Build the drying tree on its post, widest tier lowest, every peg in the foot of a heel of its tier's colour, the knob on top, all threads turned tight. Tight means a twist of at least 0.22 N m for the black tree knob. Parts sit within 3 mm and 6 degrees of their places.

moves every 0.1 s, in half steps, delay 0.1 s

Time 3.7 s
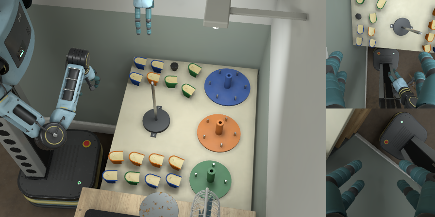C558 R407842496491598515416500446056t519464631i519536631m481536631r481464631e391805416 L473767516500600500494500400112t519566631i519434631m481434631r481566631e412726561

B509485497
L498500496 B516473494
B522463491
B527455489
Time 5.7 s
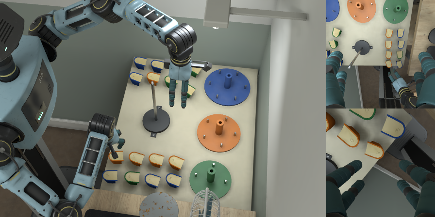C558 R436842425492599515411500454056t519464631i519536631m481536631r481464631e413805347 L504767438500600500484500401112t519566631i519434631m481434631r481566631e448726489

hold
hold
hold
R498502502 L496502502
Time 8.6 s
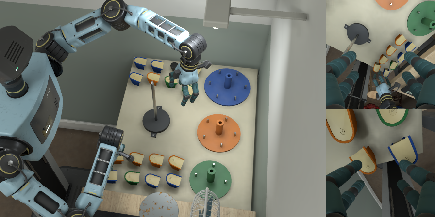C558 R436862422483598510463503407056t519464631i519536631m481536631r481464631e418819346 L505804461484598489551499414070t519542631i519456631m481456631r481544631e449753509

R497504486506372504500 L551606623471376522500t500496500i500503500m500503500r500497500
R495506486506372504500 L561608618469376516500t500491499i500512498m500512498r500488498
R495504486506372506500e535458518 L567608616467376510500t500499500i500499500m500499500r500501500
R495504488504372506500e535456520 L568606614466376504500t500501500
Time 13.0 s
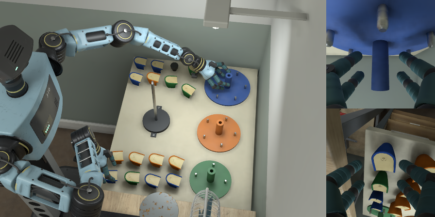C558 R433866411528595483498518598056t519464631i519536631m481536631r481464631e433787350 L554872524578562490513500599055t519536631i519464631m481464631r481536631e445798526

hold
hold
Lm500507500r500492500
Lm500510502r500490502
Lm500517497r500483497
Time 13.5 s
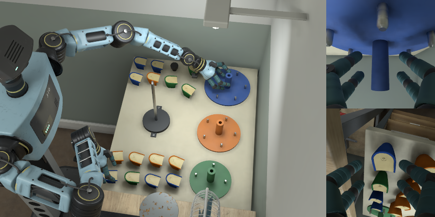C558 R433866411528595483498518598056t519464631i519536631m481536631r481464631e433787350 L554872524578562490513500599055t519536631i519464631m481465631r481535631e445798526

Lm500517496r500483496
Lm500517496r500483496
Lm500516494r500484494
Lm500516494r500484494
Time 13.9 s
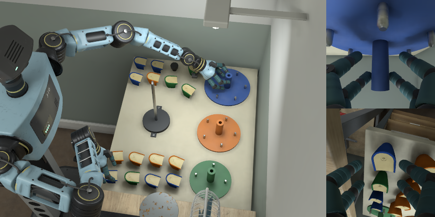C558 R433866411528595483498518598056t519464631i519536631m481536631r481464631e433787350 L554872524578562490513499599055t519536631i519464631m481480630r481520630e445798526

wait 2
L496480498
L494460496500502500500
L484426491500510500500
L465400484500520500500
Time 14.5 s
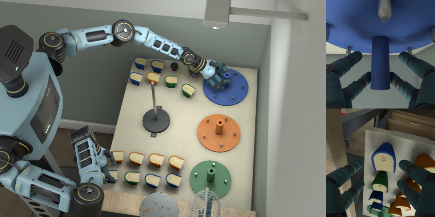C558 R434866411528595483498518598056t519464631i519536631m481536631r481464631e433787350 L554869524578562490514499599055t519536631i519464631m481489626r481511627e445793528

L439380472500536500500m500506497r500493497
L418368461498550500500
L403364450498562500500
L397360444498568500500
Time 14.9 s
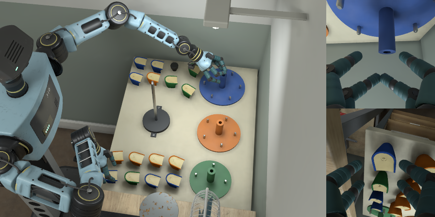C558 R433866411528595483498518598056t519464631i519536631m481536631r481464631e433787350 L546852520575562476531500595055t519536631i519464631m481493624r481506624e436779542

L395358442500572500500
L393356442500574500500
L393358444500574500500
L393358444498576500500
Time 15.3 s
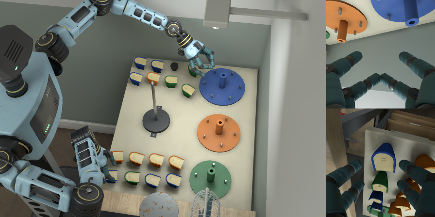C558 R433866411528595483498518598056t519464631i519536631m481536631r481464631e433787350 L530831511561562451563500578055t519536631i519464631m481493624r481506624e422775552

L393358444498576500500
L393358444498576500500
L395360444500574500500
L393366442500574500500
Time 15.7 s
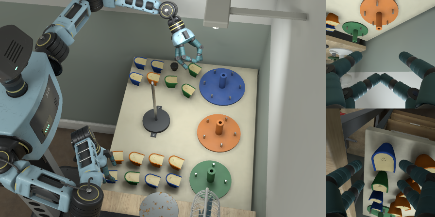C558 R433866411528595483498518598056t519464631i519536631m481536631r481464631e433787350 L516812503542562433585500553055t519536631i519464631m481493624r481506624e417774554

L389386440500578500500e511470491
L384416435500582500500
L376458433498588500500
L376494431498588502500
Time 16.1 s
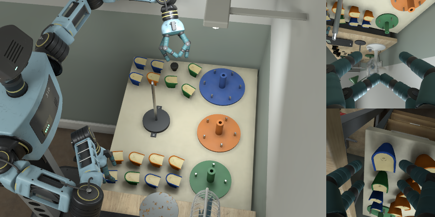C558 R433866411528595483498518598056t519464631i519536631m481536631r481464631e433787350 L499795494513562423599500517055t519536631i519464631m481493624r481506624e418771554

L393516442498576502500
L418520455500558502500
L448514471500538500500
hold
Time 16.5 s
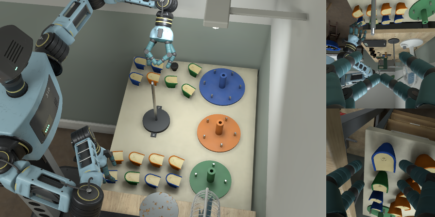C558 R433866411528595483498518598056t519464631i519536631m481536631r481464631e433787350 L482795485481562424597500476055t519536631i519464631m481493624r481506624e420770552

hold
hold
hold
hold
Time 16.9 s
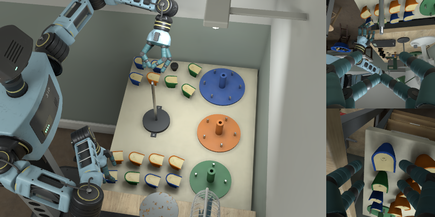C558 R433866411528595483498518598056t519464631i519536631m481536631r481464631e433787350 L478796483474562426595500467055t519536631i519464631m481493624r481506624e421770552

L508510506500490500500m500471507r500530507
L519526515502478500500
L542552534502460500500
L561576550504442500500m500487501
L579594563506428498500
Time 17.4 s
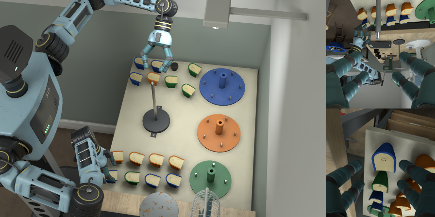C558 R433866411528595483498518598056t519464631i519536631m481536631r481464631e433787350 L481799485481562424597500476055t519536631i519464631m481469631r481531631e420771553

L588606569506418498500
L592610571508414498500
L594614574508410500500
L596614574508410500500
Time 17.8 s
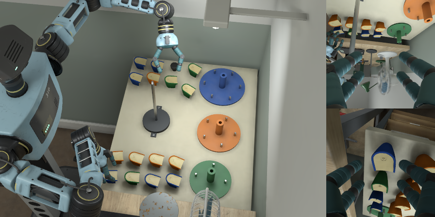C558 R433866411528595483498518598056t519464631i519536631m481536631r481464631e433787350 L495815495511564424599501515055t519536631i519464631m481464631r481535631e415776556

L596614574506410500500
L596612574506410502500
L596612572506410502500
L598612572506410502500
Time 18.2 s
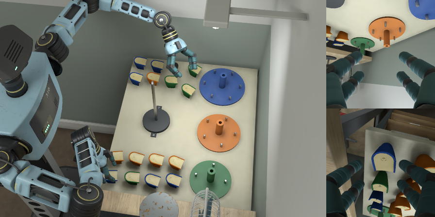C558 R433866411528595483498518598056t519464631i519536631m481536631r481464631e433787350 L511833507543567439581501558055t519536631i519464631m481464631r481536631e414779556

L598612570506410502500e574506462
Re500500500 L596610568506412502500e585512449
L590602563504418502500e592516437
L575582548502434500500e582524439
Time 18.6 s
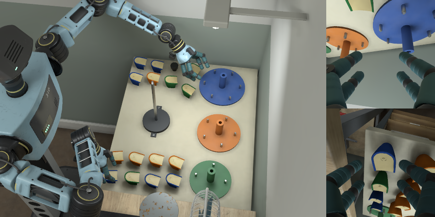C558 R433866411528594483498518598056t519464631i519536631m481536631r481464631e433787350 L527850519563570467546501589055t519536631i519464631m481464631r481536631e424780551

L556558533502450500500e561528449
L535532518e538524466
L518514509500482498500e519514481
L506504502500492498500
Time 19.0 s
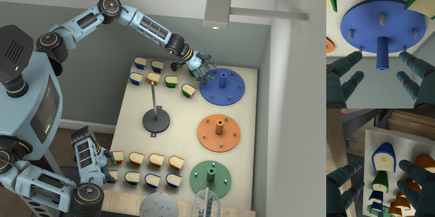C558 R434866411528595483498518598056t519464631i519536631m481536631r481464631e433787350 L537862526569571488517500599055t519536631i519464631m481464631r481536631e434783543

hold
hold
hold
L508508494
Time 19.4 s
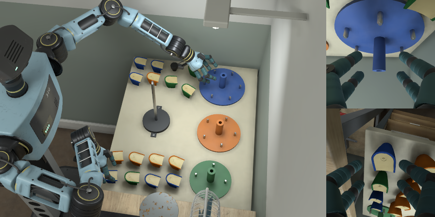C558 R433866411528595483498518598056t519464631i519536631m481536631r481464631e433787350 L538863527570570490514500599055t519536631i519464631m481464631r481536631e435784543

L519518491502500500500e523524475
L533532488e532538460
L541540488
L541540490
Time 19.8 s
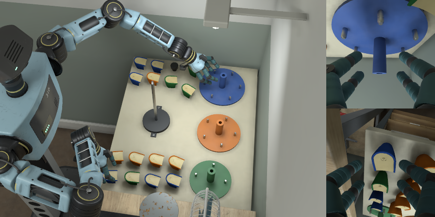C558 R433866411528594483498518598056t519464631i519536631m481536631r481464631e433787350 L541865526570571490514500599055t519536631i519464631m481464631r481536631e437786540

L533534492
L518520495
L506510496
hold
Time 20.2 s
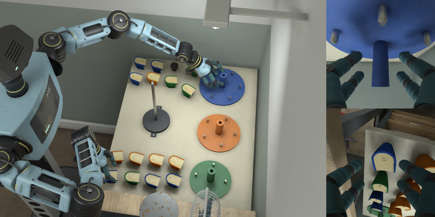C558 R434866411528595483498518598056t519464631i519536631m481536631r481464631e433787350 L547871525570571490514500599055t519536631i519464631m481464631r481536631e441794533

L498498498
hold
hold
Lm500508500r500493500
Lm500510501r500490501
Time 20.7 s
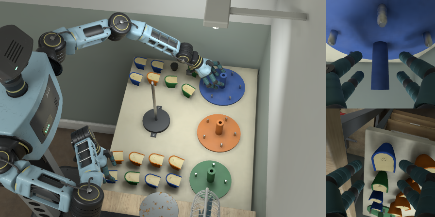C558 R433866411528595483498518598056t519464631i519536631m481536631r481464631e433787350 L548871525570571491514500599055t519536631i519464631m481464631r481536631e442794532

Lm500517497r500483497
Lm500517496r500483496
Lm500517496r500483496
Lm500516494r500484494
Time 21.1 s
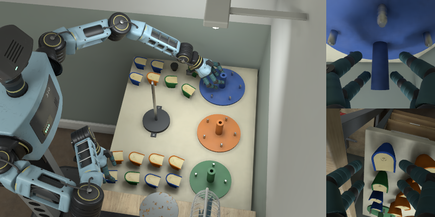C558 R433866411528595483498518598056t519464631i519536631m481536631r481464631e433787350 L548871525570571491514500599055t519536631i519464631m481478630r481522630e442794532

Lm500516494r500484494
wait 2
L496490498
L496480498
L496462498
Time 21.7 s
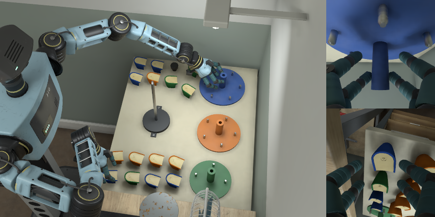C558 R433866411528595483498518598056t519464631i519536631m481536631r481464631e433787350 L548871525570571491514500599055t519536631i519464631m481479630r481520630e442794532

L496444498
L494430496
L496420498m500505498r500494497
L496426496r500495498
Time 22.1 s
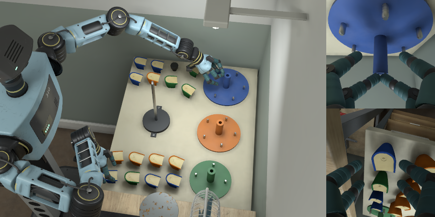C558 R433866411528595483498518598056t519464631i519536631m481536631r481464631e433787350 L548862525570571491514499599055t519536631i519464631m481493624r481506625e440788536

L496438498
L496460498r500496498
hold
L496490498
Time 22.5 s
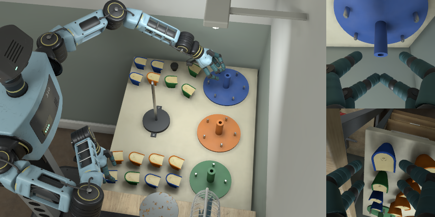C558 R433866411528595483498518598056t519464631i519536631m481536631r481464631e433787350 L547855525570571491514499599055t519536631i519464631m481493625r481506624e439784538

hold
hold
hold
L500502498m500471507r500530507
L502508496
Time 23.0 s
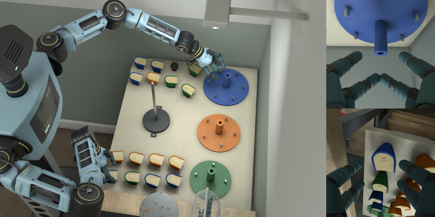C558 R433866411528595483498518598056t519464631i519536631m481536631r481464631e433787350 L547854525570571491514500599055t519536631i519464631m481492625r481506625e439784538

L510520495m500474505
L516530495
L520536495
L520536495
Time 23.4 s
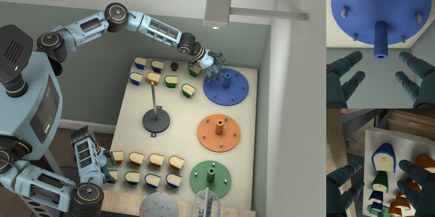C558 R433866411528595483498518598056t519464631i519536631m481536631r481464631e433787350 L550857524570571491514500599055t519536631i519464631m481465631r481534631e440786536

L512526497498500500500
Lr500501500
hold
hold
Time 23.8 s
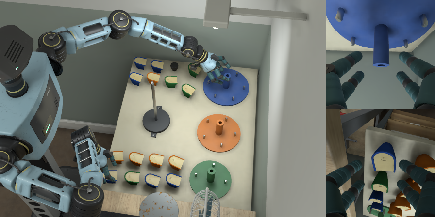C558 R434866411528595483498518598056t519464631i519536631m481536631r481464631e433787350 L552862524570571490514501599055t519536631i519464631m481464631r481535631e443791532

hold
hold
L498510498
L496524498502500500500
L496538498
